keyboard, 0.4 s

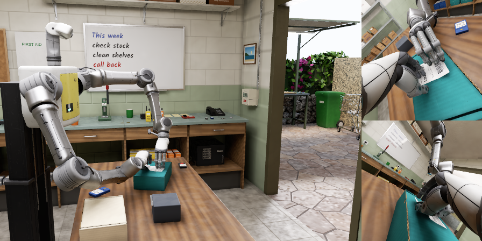R -194 519 1553, 16 70 70, 15 -72 68, 16, tips 16 33 135, 25 64 135, 7 64 135, -11 66 131. L -118 528 1581, -2 100 3, 4 -3 100, 29, tips 15 -28 134, 25 -73 135, 7 -73 134, -12 -75 131. Base. Camera 619, 0 17 98, 100 0 0

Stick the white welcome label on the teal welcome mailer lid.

R> x4 thumb 1 3 0 L> a1 f6 s1 z2 index 0 -2 0 middle 0 -1 1
